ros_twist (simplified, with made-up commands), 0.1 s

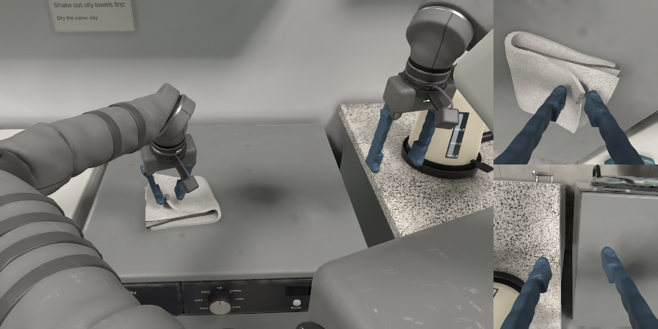R 442 -235 1062, 14 -2 -99, 14 99 0, 70. L 686 129 914, 33 -1 -94, 2 100 0, 26. Camera -50 261 1497, 76 -32 -57, -39 -92 0

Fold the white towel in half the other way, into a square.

right_twist: {linear: {x: 0.000, y: 0.000, z: 0.000}, angular: {x: 0.00, y: 0.00, z: 0.00}}
right_gripper: {position: 0.070}
left_twist: {linear: {x: 0.001, y: 0.000, z: -0.017}, angular: {x: 0.00, y: 0.00, z: 0.00}}
left_gripper: {position: 0.026}
